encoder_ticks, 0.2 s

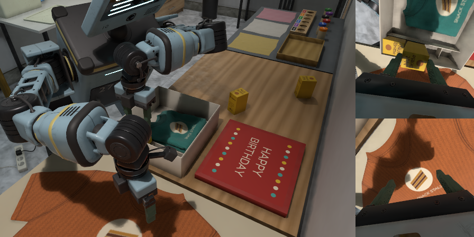R joints 137 26 -90 61 -83 99 -54, 656 -221 121, -1 0 -100, 100 -1 -1, 100. L joints 146 -1 -87 89 110 -93 25, 424 -88 154, 0 0 -100, 91 42 0, 60. Torso joints 264. Base. Camera 1011 -360 683, -63 45 -64, 59 81 0
3603,2347,1021,2746,1101,3176,1436,100,3705,2040,1059,3058,3302,988,2336,60,264,0,0,2048

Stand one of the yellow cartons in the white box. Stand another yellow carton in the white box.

3603,2347,1020,2746,1101,3175,1436,100,3700,2040,1054,3063,3297,994,2338,57,265,0,0,2048
